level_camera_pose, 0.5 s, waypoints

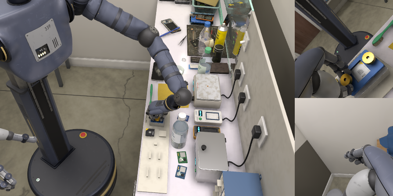R -289 597 350, 83 54 -13, -13 -3 -99, 96, tips 15 -12 123, 21 106 124, 4 106 125, -13 107 122, -28 104 102. L 51 1040 830, -1 100 0, 94 0 -35, 18, tips 15 -30 125, 24 -63 126, 6 -63 125, -10 -43 56, -22 -42 50. Base. Camera 1097, 0 74 68, 100 -1 0
R428649338583554487487497401096t500500500i500500500m500500500r500500500l500500500 L513760458499600500594500465018t500500500i500500500m500500500r500500500l500500500 B500500500

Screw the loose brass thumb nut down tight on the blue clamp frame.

L513760457500600500596500528027t501504500i500495500m500495500r500499499 B500500499
